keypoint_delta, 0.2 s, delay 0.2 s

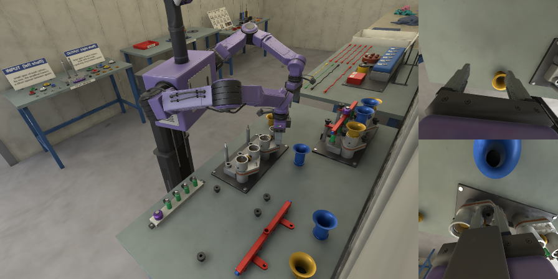R 252 674 880, 0 100 1, -22 0 -97, 26. L 394 640 1167, 0 100 0, -67 0 -74, 78. Base. Camera 781, -6 59 81, 100 10 0

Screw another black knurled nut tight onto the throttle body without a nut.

R500491500505499515497500486 L500500500
